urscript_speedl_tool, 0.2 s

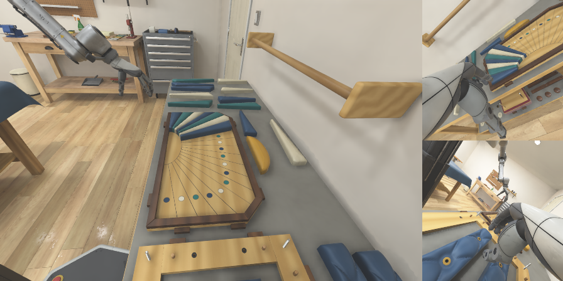R 40 387 -22, -18 89 43, -48 -46 75, 46, tips 13 19 134, 25 82 136, 7 82 135, -12 82 131. L -316 322 737, 0 100 0, -98 0 -18, 104, tips 9 10 133, 25 -112 135, 6 -113 135, -11 -113 131. Base. Camera 1296, 3 61 79, 100 -5 0

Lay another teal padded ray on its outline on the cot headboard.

speedl(in_tool([0.000, 0.000, 0.000, 0.00, 0.00, 0.00]), a=5) # right
rq_move(141) # right
set_thumb([0.000, 0.000, 0.000]) # right
set_index([0.000, 0.000, 0.000]) # right
set_middle([0.000, 0.000, 0.000]) # right
set_ring([0.000, 0.000, 0.000]) # right
speedl(in_tool([0.000, 0.000, 0.000, 0.00, 0.00, 0.00]), a=5) # left
rq_move(0) # left
set_thumb([0.000, 0.000, 0.000]) # left
set_index([0.000, 0.000, 0.000]) # left
set_middle([0.000, 0.000, 0.000]) # left
set_ring([0.000, 0.000, 0.000]) # left
set_base([-0.168, -0.247, 0.00])
